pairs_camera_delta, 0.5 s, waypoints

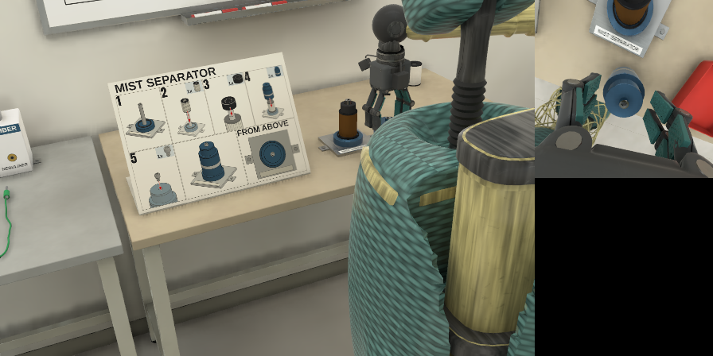R 291 -142 1422, 6 87 50, 88 -28 38, 76. Base. Camera 700, -6 -87 -49

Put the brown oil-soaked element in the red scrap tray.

position x=-38 y=-57 z=+15 rotation rx=-0.3 ry=-4.8 rz=-2.5 grip=-4 | base forward=+0 left=+0 turn_left=+0.0
